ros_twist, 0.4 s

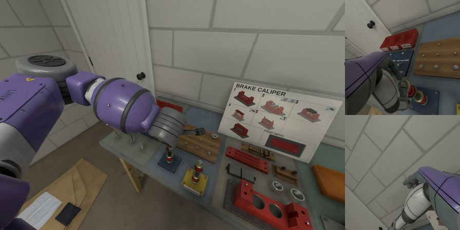R 459 -226 468, 37 92 -9, 91 -35 21, 96, tips 15 -12 123, 21 106 124, 4 106 125, -13 107 122. L 410 136 146, 0 -1 -100, -86 -51 0, 12, tips 18 -28 106, 17 -66 108, 7 -44 74, -10 -40 66. Base. Camera 141 28 523, 73 26 -63, 33 -94 0

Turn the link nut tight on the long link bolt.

right_twist: {linear: {x: 0.000, y: 0.000, z: 0.000}, angular: {x: 0.00, y: 0.00, z: 0.00}}
right_gripper: {position: 0.096}
right_thumb: {thumb_x: 0.000, thumb_y: 0.000, thumb_z: 0.000}
right_index: {index_x: 0.000, index_y: 0.000, index_z: 0.000}
right_middle: {middle_x: 0.000, middle_y: 0.000, middle_z: 0.000}
right_ring: {ring_x: 0.000, ring_y: 0.000, ring_z: 0.000}
left_twist: {linear: {x: 0.000, y: 0.000, z: 0.000}, angular: {x: 0.00, y: 0.00, z: 0.00}}
left_gripper: {position: 0.004}
left_thumb: {thumb_x: 0.000, thumb_y: -0.012, thumb_z: -0.001}
left_index: {index_x: 0.003, index_y: 0.016, index_z: 0.000}
left_middle: {middle_x: 0.000, middle_y: 0.000, middle_z: 0.000}
left_ring: {ring_x: 0.000, ring_y: 0.000, ring_z: 0.000}
cmd_vel: {linear: {x: 0.000, y: 0.000}, angular: {z: 0.000}}
